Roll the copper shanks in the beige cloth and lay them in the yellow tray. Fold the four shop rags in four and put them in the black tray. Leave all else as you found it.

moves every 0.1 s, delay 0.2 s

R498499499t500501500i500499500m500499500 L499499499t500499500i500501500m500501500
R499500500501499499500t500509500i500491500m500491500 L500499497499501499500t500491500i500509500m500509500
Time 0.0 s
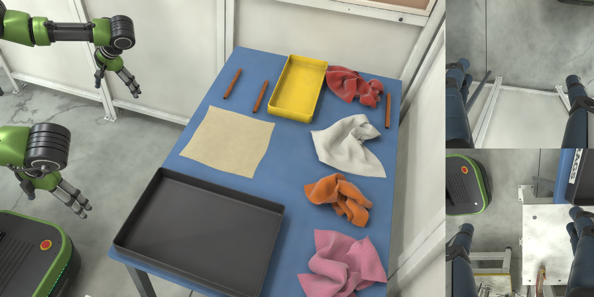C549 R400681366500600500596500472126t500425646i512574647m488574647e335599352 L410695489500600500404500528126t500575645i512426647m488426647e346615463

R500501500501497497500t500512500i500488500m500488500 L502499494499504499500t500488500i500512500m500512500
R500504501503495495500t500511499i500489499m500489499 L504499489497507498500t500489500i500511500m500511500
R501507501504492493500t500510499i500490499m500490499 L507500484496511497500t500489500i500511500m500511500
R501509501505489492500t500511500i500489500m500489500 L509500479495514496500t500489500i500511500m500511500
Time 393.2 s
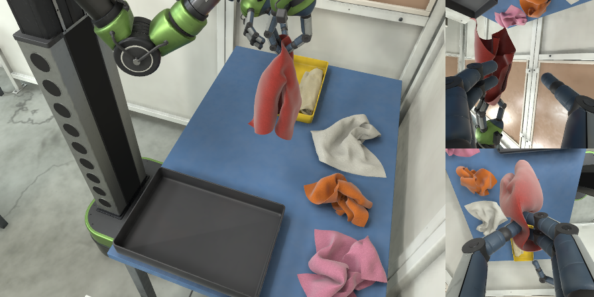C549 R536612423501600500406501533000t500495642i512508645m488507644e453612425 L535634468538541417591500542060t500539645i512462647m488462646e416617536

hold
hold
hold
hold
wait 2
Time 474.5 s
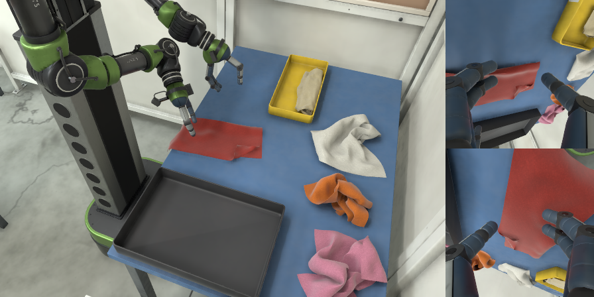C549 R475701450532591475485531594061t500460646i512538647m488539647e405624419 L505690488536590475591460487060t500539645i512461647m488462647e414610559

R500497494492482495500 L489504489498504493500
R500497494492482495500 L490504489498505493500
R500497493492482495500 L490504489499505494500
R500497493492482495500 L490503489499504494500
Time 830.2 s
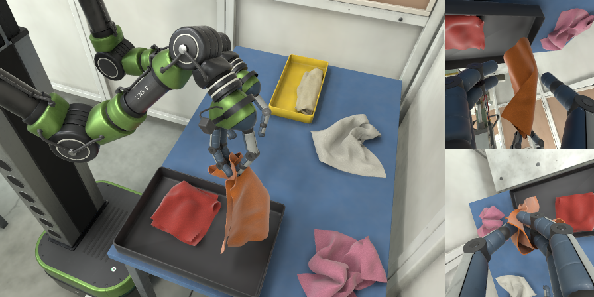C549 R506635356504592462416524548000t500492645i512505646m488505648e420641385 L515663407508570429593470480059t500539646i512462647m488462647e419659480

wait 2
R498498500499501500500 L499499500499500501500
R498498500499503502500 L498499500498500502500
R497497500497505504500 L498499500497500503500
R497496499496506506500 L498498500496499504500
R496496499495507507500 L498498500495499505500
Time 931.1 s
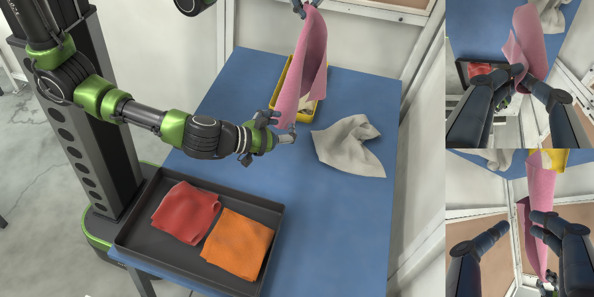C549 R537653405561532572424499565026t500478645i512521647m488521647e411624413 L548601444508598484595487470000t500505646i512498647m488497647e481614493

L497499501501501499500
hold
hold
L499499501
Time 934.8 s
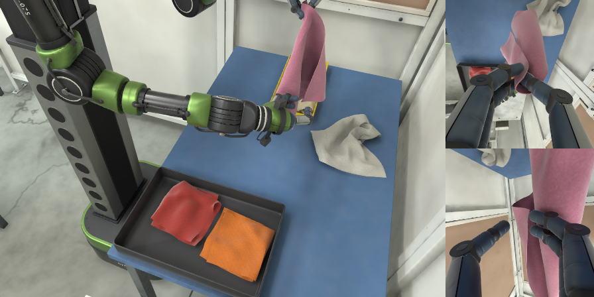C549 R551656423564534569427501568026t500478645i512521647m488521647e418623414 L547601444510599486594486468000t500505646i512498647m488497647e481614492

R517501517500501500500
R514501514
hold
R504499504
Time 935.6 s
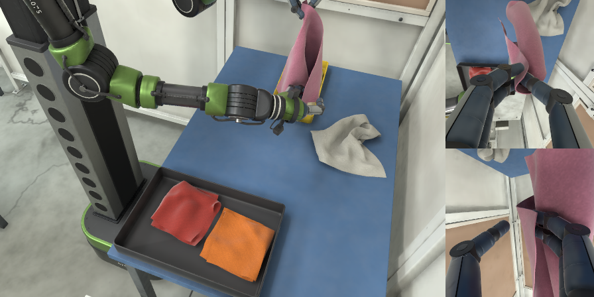C549 R560656432565534568428501569026t500478645i512521647m488521647e426622414 L547601445510599486594486468000t500505646i512498647m488497647e481614492

hold
hold
hold
hold
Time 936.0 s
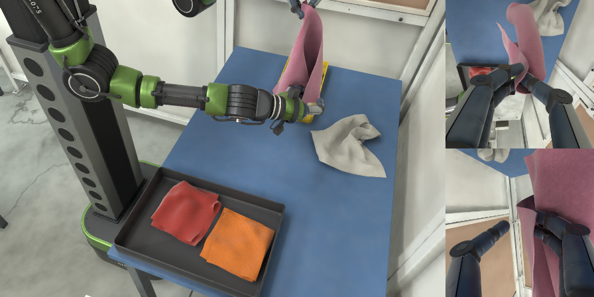C549 R560657432565534568428501569026t500478645i512521647m488521647e426622414 L547601444510599486594486468000t500505646i512498647m488497647e481614492

hold
hold
hold
hold
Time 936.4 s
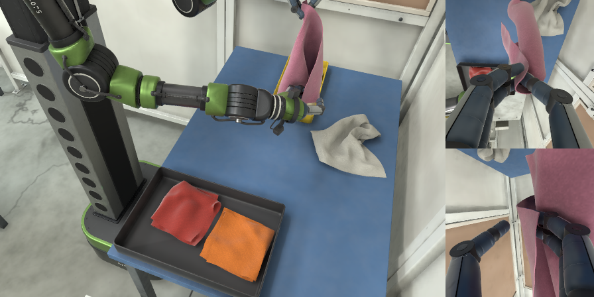C549 R560657432565534568428501569026t500478645i512521647m488521647e426622414 L547601444510599486594486468000t500505646i512498647m488497647e481614492

hold
hold
hold
hold
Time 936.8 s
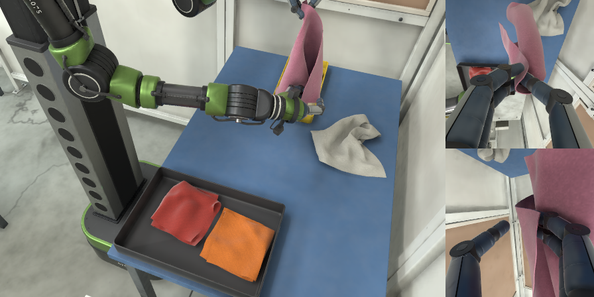C549 R560657432565534568428501569026t500478645i512521647m488521647e426622414 L547601444510599486594486468000t500505646i512498647m488497647e481614492

hold
hold
hold
hold
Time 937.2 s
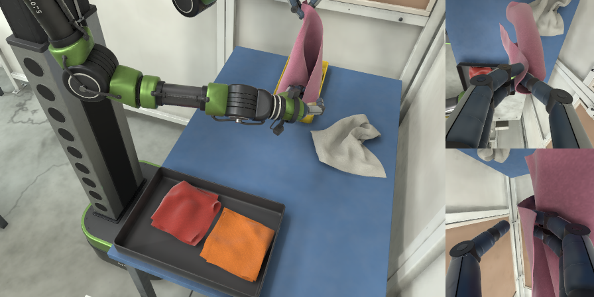C549 R560657432565534568428501569026t500478645i512521647m488521647e426622414 L547601444510599486594486468000t500505646i512498647m488497647e481614492

hold
hold
hold
hold
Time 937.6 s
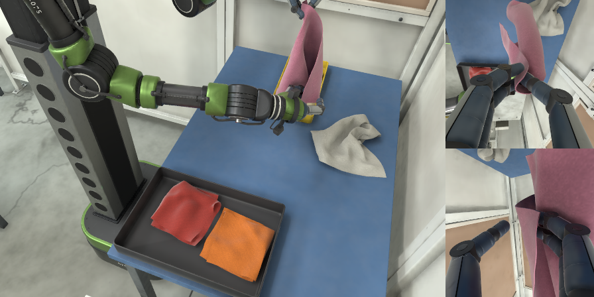C549 R560657432565534568428501569026t500478645i512521647m488521647e426622414 L547601444510599486594486468000t500505646i512498647m488497647e481614492

hold
hold
hold
hold
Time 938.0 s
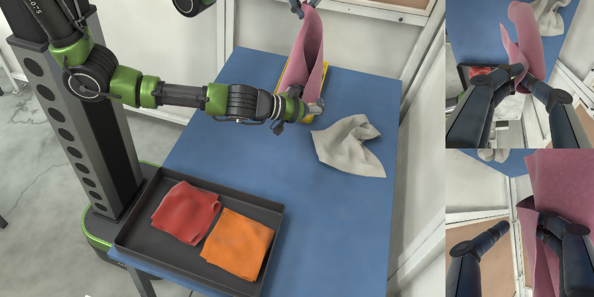C549 R560657432565534568428501569026t500478645i512521647m488521647e426622414 L547601444510599486594486468000t500505646i512498647m488497647e481614492

hold
hold
hold
hold
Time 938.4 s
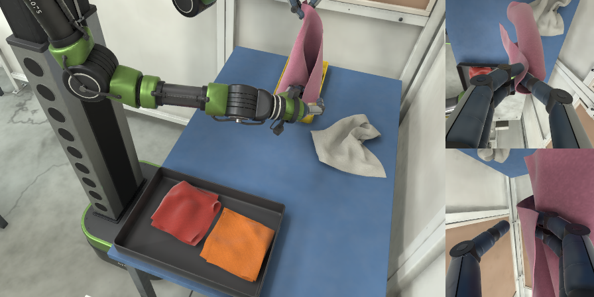C549 R560657432565534568428501569026t500478645i512521647m488521647e426622414 L547601444510599486594486468000t500505646i512498647m488497647e481614492

hold
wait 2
R497500500t500505500i500495500m500495500
R495500499
R493500498t500505500i500495500m500494500
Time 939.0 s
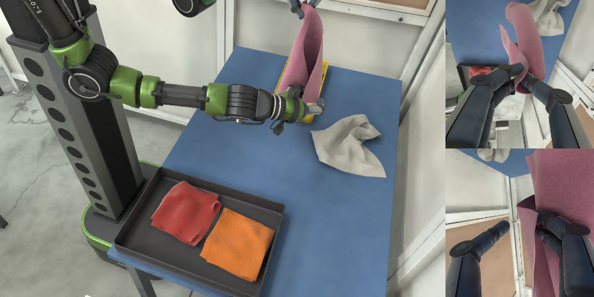C549 R560657432565534568428501569026t500478645i512521647m488521647e426622414 L547601444510599486594486468000t500505646i512498647m488497647e481614492

R493500498t500505500i500495500m500494500
R493500498t500505500i500495500m500494500
R493500499t500505500i500495500m500494500
R494500500t500505500i500495500m500494500
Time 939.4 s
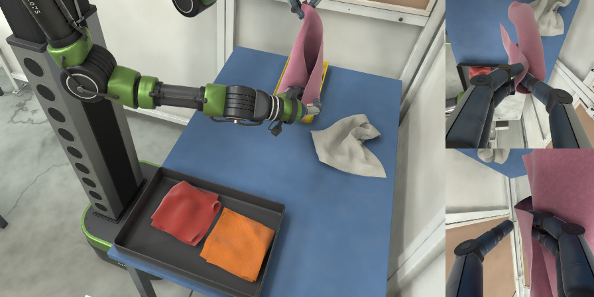C549 R558657431565534568428501569015t500483645i512516647m488515647e424622414 L547601444510599486594486468000t500505646i512498647m488497647e481614492

R495499502t500505500i500495500m500494500
R495499503t500505500i500495500m500494500
R496499503t500505500i500494500m500494500
Rt500505500i500494500m500494500
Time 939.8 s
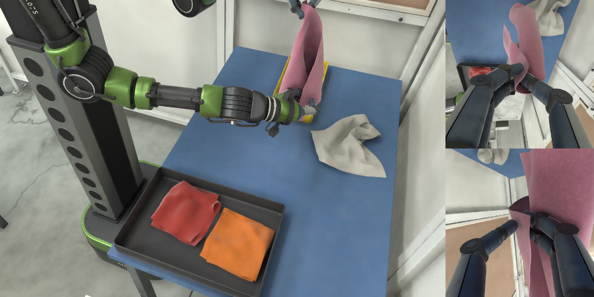C549 R557657431565534568428501569002t500490645i512510647m488508647e423622414 L547601444510599486594486468000t500505646i512498647m488497647e481614492

R498499502t500505500i500494500
Rt500503499i500498499m500496498
Rt500512495i500491496m500488495
Rt500520489i500484492m500482491
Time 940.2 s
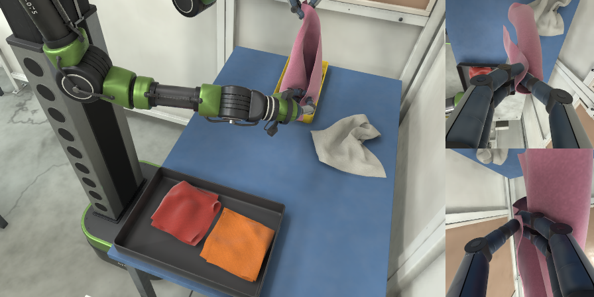C549 R556657432565534568428501569000t500492647i512505648m488505649e422623415 L547601444510599486594486468000t500505646i512498647m488497647e481614492

Rt500525485i500480489m500478488
Ri500481490
Rt500524486
hold
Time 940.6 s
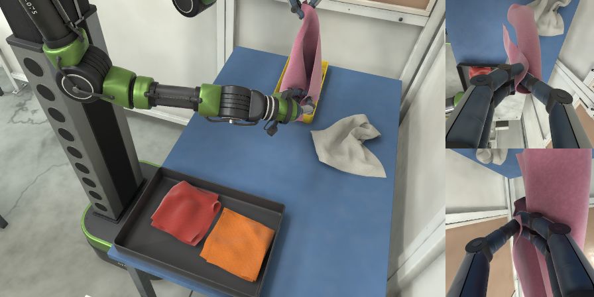C549 R556657432565534568428501569000t500494646i512503647m488504648e422623415 L547601444510599486594486468000t500505646i512498647m488497647e481614492

hold
hold
hold
hold
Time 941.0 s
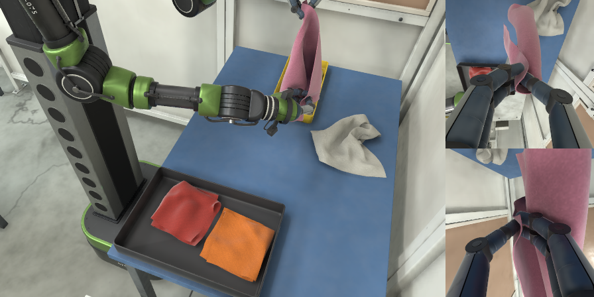C549 R556657432565534568428501569000t500494646i512503647m488504648e422623415 L547601444510599486594486468000t500505646i512498647m488497647e481614492

hold
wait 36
R497500497498500500500 L499501502
R496501494496500501500 L499503503500500499500
R493503489493500502500 L499506505
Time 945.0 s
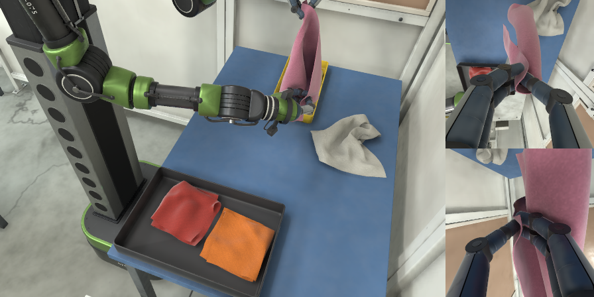C549 R556657432565534568428501569000t500494646i512503647m488504648e422623415 L547601444510599486594486468000t500505646i512498647m488497647e481614492

R491503486491499503500 L500508506500500498500
R489503483489499504500 L500510507500500497500
R488502481488499504500 L500511508499500497500
R487501480487499504500 L500512509499500497500
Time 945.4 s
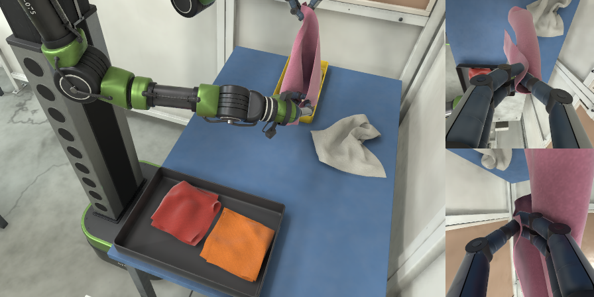C549 R554658429565539565428504569000t500494646i512503647m488504648e420623414 L547603446510599486593486468000t500505646i512498647m488497647e479615493

R486500480486499504500 L500512509499500497500
R486499480485499505500 L500513509500500497500
R486497481485499505500 L500513509500500496500
R486495482486499505500 L501513509
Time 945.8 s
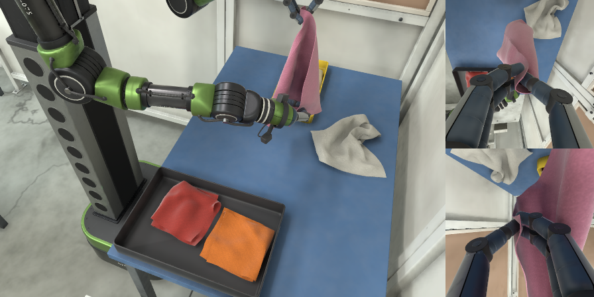C549 R550659422562551560427510567000t500494646i512503647m488504648e418623414 L548607448514598485593482468000t500505646i512498647m488497647e475617497

R486494483486499504500 L501512509499500496500
R486492484486499504500 L500512509
R486491485486499504500 L500512509499500496500
R486489486486499504500 L500513509
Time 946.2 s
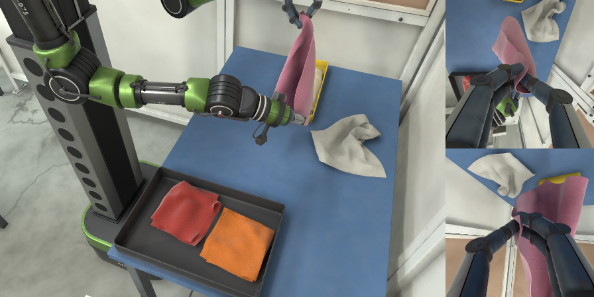C549 R546658416558564551425517564000t500494646i512503647m488504648e415624414 L549611451517597485592479468000t500505646i512498647m488497647e471619501

R486488487486499505500 L500513509500500497500
R487487489486499505500 L500513509500500497500
R487486490486499505500 L501513509500500496500
R487485492486499504500 L501513509
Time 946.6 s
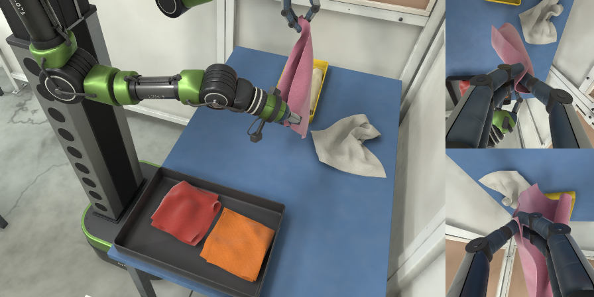C549 R542656411554573541424523560000t500494646i512503647m488504648e413624415 L549615454520597484592476468000t500505646i512498647m488497647e467621505

R487483493486499504500 L501513509499500497500
R488482495486499504500 L500513509499500497500
R488481496486499504500 L500513509499500496500
R488481497486499505500 L500513509500500496500
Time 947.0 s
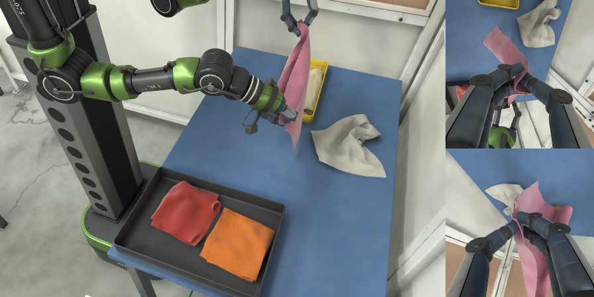C549 R537651407550582529422528555000t500494646i512503647m488504648e411624415 L550620456524596484591473468000t500505646i512498647m488497647e462622508

R488480499486499505500 L500512509500500496500
R489479501486499505500 L500513509500500497500
R490478502486499504500 L500513509499500497500
R491478504486499504500 L501513509499500497500
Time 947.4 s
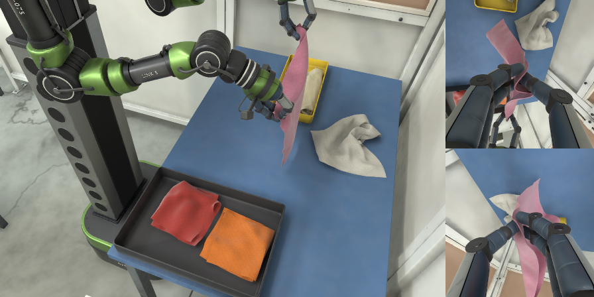C549 R534646406545588516419532550000t500494646i512503646m488504648e411624416 L550624459527595484589469468000t500505646i512498647m488497647e457623512

R491478506486499504500 L501512509499500497500
R492478507487499504500 L500512508500500497500
R493480507488500504500t500523487 L500511507500500497500
R494483507490500503500 L500509506500500497500
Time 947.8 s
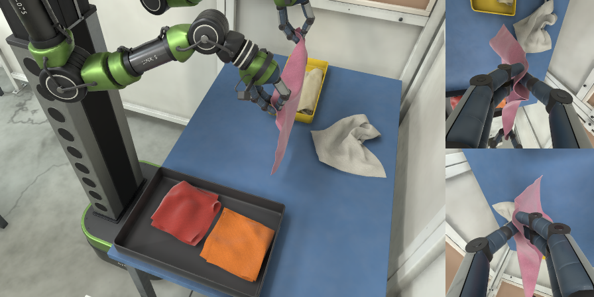C549 R531639406541591503417536544000t500494645i512503646m488504648e412624416 L551628462530594483588466468000t500505646i512498647m488497647e453624515

R495487506492500503500 L500506505
hold
R498496502
hold
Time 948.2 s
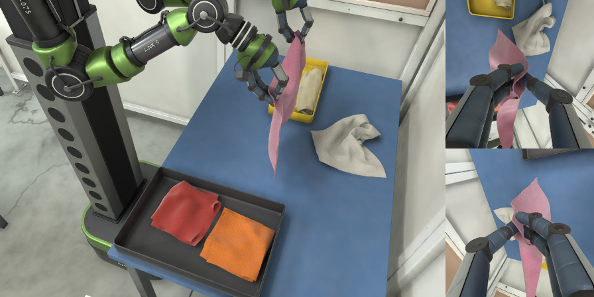C549 R529633408537592491416537539000t500494645i512503646m488504648e414624417 L552632464533593483587463469000t500505646i512498647m488497647e450624517

hold
hold
hold
hold
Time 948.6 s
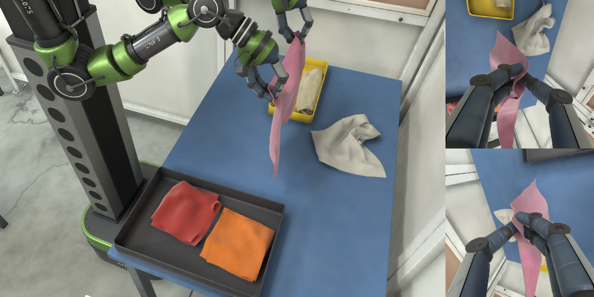C549 R529632409536593490415537538000t500494645i512503646m488504648e415624417 L552632464533593483587463469000t500505646i512498647m488497647e449624517

hold
L499500500
hold
hold
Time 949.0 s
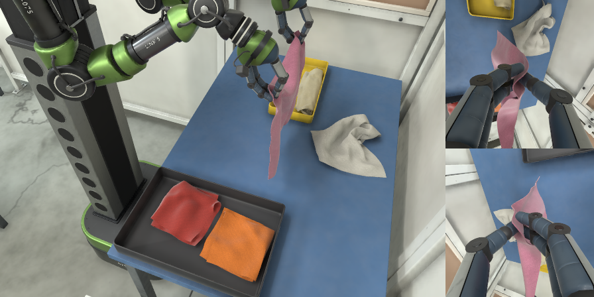C549 R529632409536593490415537538000t500494645i512503646m488504648e415624417 L552632464533593483587463469000t500505646i512498647m488497647e449624517

hold
hold
hold
hold
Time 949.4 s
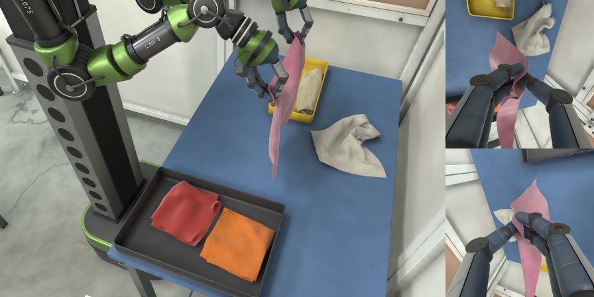C549 R529632409536593490415537538000t500494645i512503646m488504648e415624417 L552632464533593483587463469000t500505646i512498647m488497647e449624517

hold
hold
hold
hold
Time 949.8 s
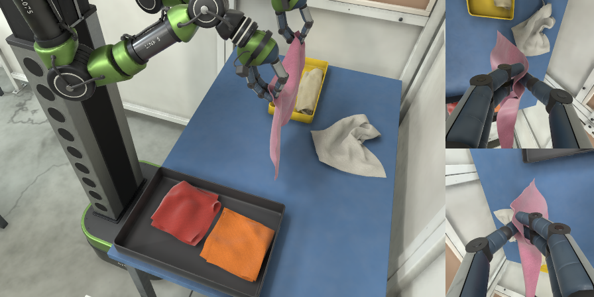C549 R529632409536593490415537538000t500494645i512503646m488504648e415624417 L552632464533593483587463469000t500505646i512498647m488497647e449624517

hold
hold
hold
hold
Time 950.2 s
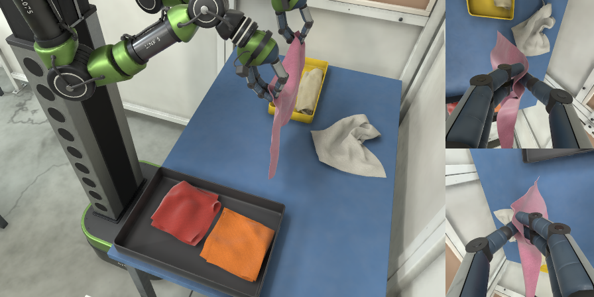C549 R529632409536593490415537538000t500494645i512503646m488504648e415624417 L552632464533593483587463469000t500505646i512498647m488497647e449624517

hold
hold
hold
hold
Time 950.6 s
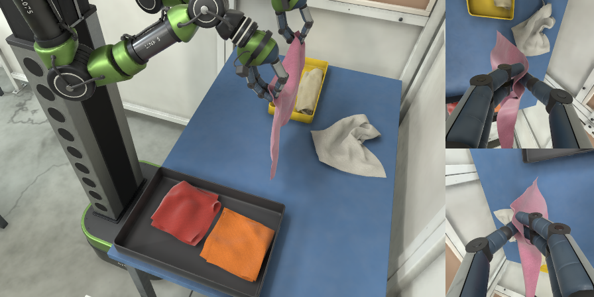C549 R529632409536593490415537538000t500494645i512503646m488504648e415624417 L552632464533593483587463469000t500505646i512498647m488497647e449624517

hold
hold
hold
hold
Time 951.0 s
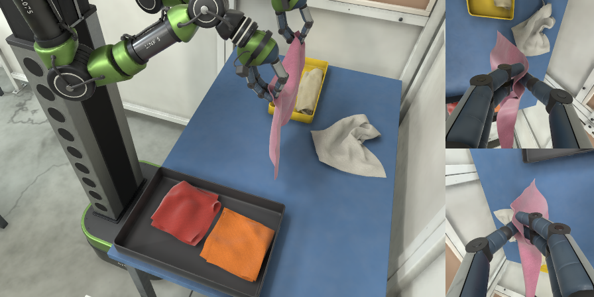C549 R529632409536593490415537538000t500494645i512503646m488504648e415624417 L552632464533593483587463469000t500505646i512498647m488497647e449624517

R498499500499500500500
R498499499498501500500 L498499500501499499500
R498499497497501501500 L498499500503498499500
R497499496495502502500 L498499500505497498500
R497499495494503503500 L499499500506496498500
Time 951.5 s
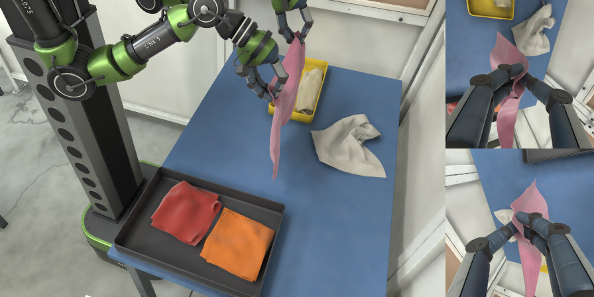C549 R528632409536593489415537538000t500494645i512503646m488504648e415624417 L552632464533593483587463469000t500505646i512498647m488497647e449624517

R496499494493504503500 L499500500506496498500
R496500494493504503500 L500500500506496498500
R496500494493504503500 L499500500507495498500
R496499494493504503500 L499499500507495498500
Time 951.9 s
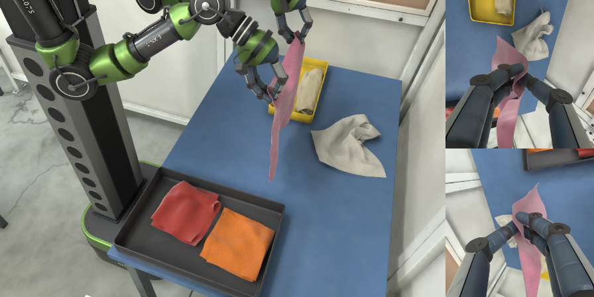C549 R528632407533593482416537538000t500494645i512503646m488504648e416624417 L552632464536593490588463470000t500505646i512498647m488497647e450624516

R496499494493504503500 L499499500507495497500
R496499494493504503500 L499499500506495497500
R497499494493504503500 L499499500507496497500
R497499494494504503500 L499499500506496498500
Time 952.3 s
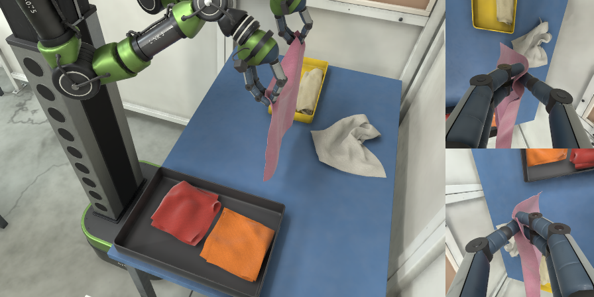C549 R527632405529592474416537539000t500494645i512503646m488504648e418623418 L552632465538592499589463472000t500505646i512498647m488497647e451624515

R497500495494503502500 L499499500506496498500
R497500496496503502500
R498500498497502501500 L499499500503498499500
hold
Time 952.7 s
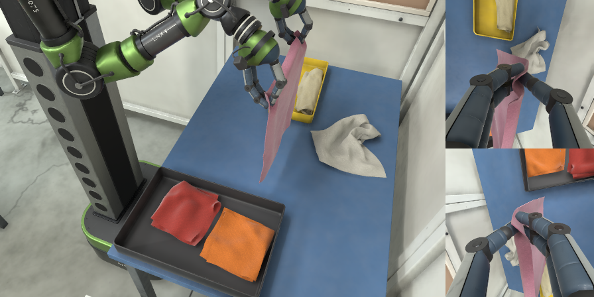C549 R526632403525591466416538540000t500494645i512503646m488504648e419623418 L552632465540591507589463473000t500505646i512498647m488497647e452624514

hold
hold
hold
hold
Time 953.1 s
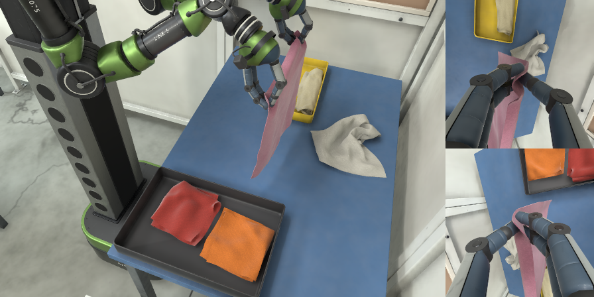C549 R526632402523590464417538540000t500494645i512503646m488504648e420623419 L552632465541591510589462474000t500505646i512498647m488497647e452624513

hold
hold
hold
hold
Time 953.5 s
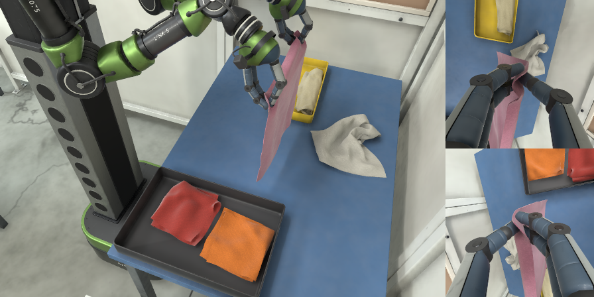C549 R526632402523590464417538540000t500494645i512503646m488504648e420623419 L552632465541591510589463474000t500505646i512498647m488497647e452624513

hold
hold
hold
hold
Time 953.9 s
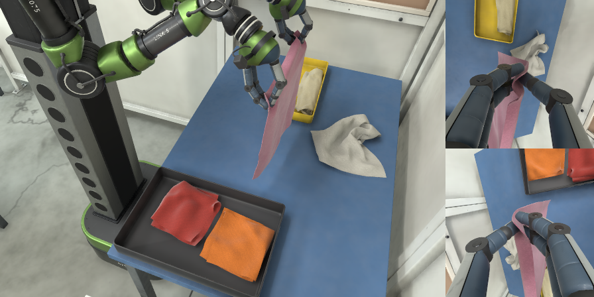C549 R526632402523590464417538540000t500494645i512503646m488504648e420623419 L552632465541591510589463474000t500505646i512498647m488497647e452624513

hold
hold
hold
hold
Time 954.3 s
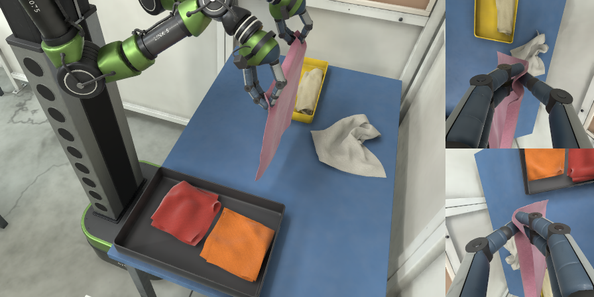C549 R526632402523590464417538540000t500494645i512503646m488504648e420623419 L552632465541591510589463474000t500505646i512498647m488497647e452624513

hold
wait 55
R498504500 L499505502
R498510500500500500500 L499510503
R497518502 L498518504499499500500
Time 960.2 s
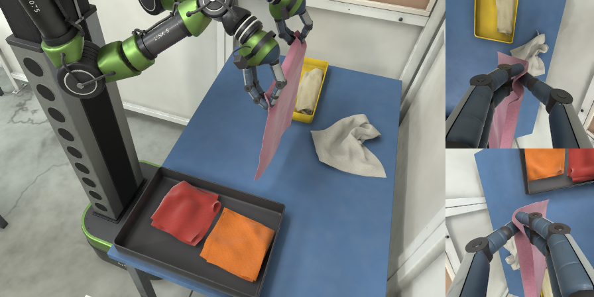C549 R526632402523590464417538540000t500494645i512503646m488504648e420623419 L552632465541591510589462474000t500505646i512498647m488497647e452624513

R496524503 L497524505
R495527504501500500500 L495527505
R493528505 L493528506500499500500
R491527505 L491527506
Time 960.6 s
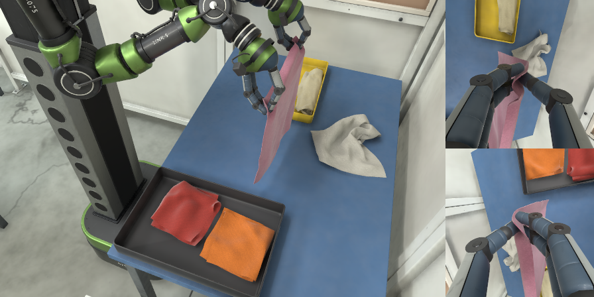C549 R525638403523590464417538540000t500494645i512503646m488504648e418623418 L552638465541591509589462475000t500505646i512498647m488497647e450624515

R489527506501499500500 L490526507499499501500
R487525506 L488525508
R485525507501500501500 L486524508500499501500
R483523508501500501500 L483523508500500502500
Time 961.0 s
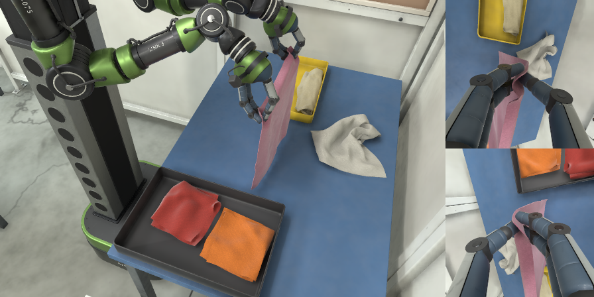C549 R523647405523591465416537541000t500494645i512503646m488504648e413624418 L549647467540591509590463476000t500505646i512498647m488497647e446624518

R481522508501500502500 L481522509501500502500
R479520508 L479520510
R477519509501500502500 L477519510501500502500
R475519509 L476518510
